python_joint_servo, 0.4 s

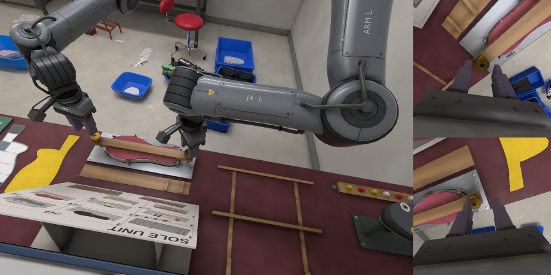R joints 47 -1 -30 43 -73 -68 -118, 577 -53 109, 4 3 -100, 53 -85 0, 40. L joints 48 43 -78 107 -81 -34 -43, 356 194 98, 0 0 -100, -20 -98 0, 40. Torso joints 559. Base. Camera 580 458 646, -44 -39 -81, -76 64 10
right.servo_j([0.826, -0.026, -0.521, 0.742, -1.267, -1.185, -2.054])
right.gripper.move(0.040)
left.servo_j([0.836, 0.743, -1.357, 1.866, -1.416, -0.591, -0.754])
left.gripper.move(0.040)
torso.move(0.559)
base.move(0.000, 0.000, 0.000)

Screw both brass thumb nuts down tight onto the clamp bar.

right.servo_j([0.845, -0.071, -0.550, 0.655, -1.241, -1.192, -2.091])
left.servo_j([0.837, 0.742, -1.359, 1.866, -1.416, -0.590, -0.753])
